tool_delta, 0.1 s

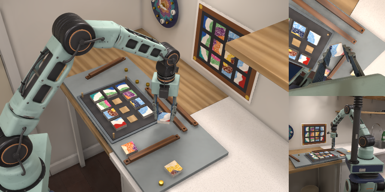R 77 904 932, 1 100 0, 98 -1 -19, 47. Base. Camera 1000, 0 65 76, 100 0 0

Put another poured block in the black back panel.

R508444499501500539494
